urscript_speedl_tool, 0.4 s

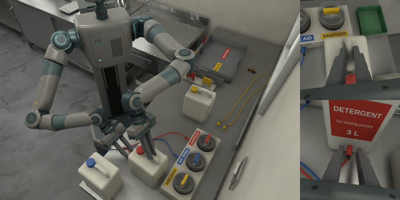R -98 1019 513, 60 65 -47, -60 -1 -80, 28. L 4 861 437, 29 84 -46, -59 -22 -78, 15. Base. Camera 1899, 0 75 66, 100 0 0

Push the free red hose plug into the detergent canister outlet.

speedl(in_tool([-0.029, 0.002, -0.054, 0.00, 0.00, 0.00]), a=5) # right
rq_move(200) # right
speedl(in_tool([0.001, 0.025, -0.016, -0.10, -0.02, 0.16]), a=5) # left
rq_move(255) # left
set_base([-0.001, 0.000, -0.001])
